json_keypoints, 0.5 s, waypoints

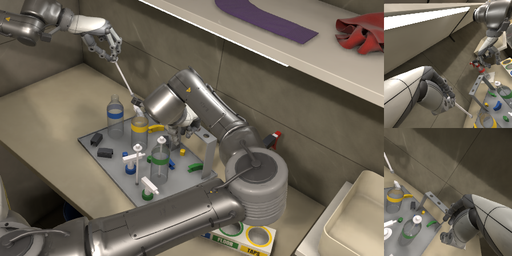R 621 16 248, 9 7 -99, 97 24 10, 26, tips 15 29 134, 26 71 135, 7 71 135, -11 43 71. L 580 313 372, 41 -18 -89, -73 52 -44, 1, tips 17 -41 134, 26 -56 135, 6 -60 135, -11 -47 60. Base. Camera 29 -606 976, 55 55 -63, 76 -65 10
{"right": {"points": [610.4, 8.5, 366.9, 599.1, 10.9, 245.3, 643.4, 21.9, 250.1], "thumb": [15.1, 29.4, 133.9], "index": [25.8, 71.4, 135.5], "middle": [6.6, 71.4, 135.1], "ring": [-10.8, 43.5, 71.3]}, "left": {"points": [530.9, 334.1, 479.7, 572.7, 318.4, 367.8, 588.2, 307.3, 377.1], "thumb": [17.0, -40.9, 133.9], "index": [25.8, -56.5, 135.0], "middle": [6.3, -60.2, 134.8], "ring": [-10.7, -46.9, 60.4]}, "base": [0.0, 0.0, 0.000]}

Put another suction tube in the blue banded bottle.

{"right": {"points": [611.5, 8.6, 366.3, 600.2, 10.9, 244.7, 644.5, 21.9, 249.4], "thumb": [15.3, 29.5, 133.9], "index": [25.7, 72.2, 135.5], "ring": [-10.8, 43.5, 71.4]}, "left": {"points": [529.0, 357.0, 471.5, 563.7, 361.4, 356.3, 579.7, 351.1, 362.4], "thumb": [16.0, -52.9, 128.9], "index": [24.4, -51.4, 133.1], "middle": [6.1, -53.6, 131.8]}, "base": [-0.1, 0.0, 0.000]}
